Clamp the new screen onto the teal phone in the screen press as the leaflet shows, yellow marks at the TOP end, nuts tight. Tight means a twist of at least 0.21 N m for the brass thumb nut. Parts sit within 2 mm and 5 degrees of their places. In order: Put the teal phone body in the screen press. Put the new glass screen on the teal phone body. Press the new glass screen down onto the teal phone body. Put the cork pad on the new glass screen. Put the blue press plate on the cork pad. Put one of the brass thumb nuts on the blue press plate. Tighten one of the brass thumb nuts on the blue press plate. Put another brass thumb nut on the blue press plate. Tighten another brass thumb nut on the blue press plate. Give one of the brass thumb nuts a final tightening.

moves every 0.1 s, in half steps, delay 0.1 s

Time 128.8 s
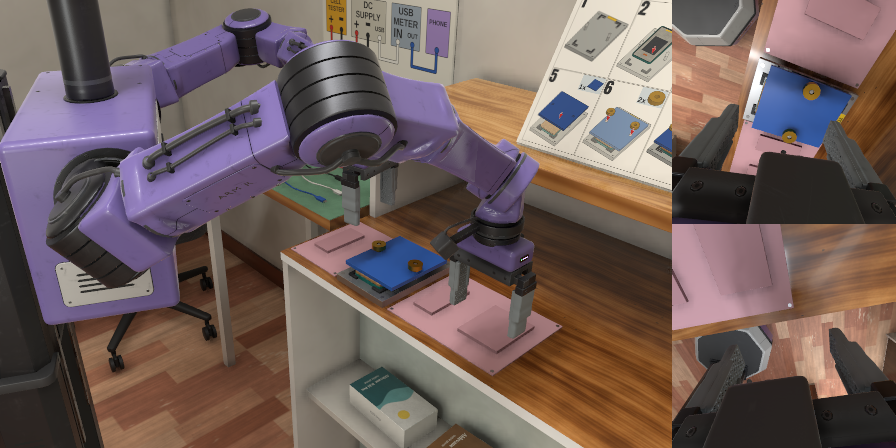C529 R555640439500600501564501423094e503545386 L517632508500600500565500576094e461566569

done
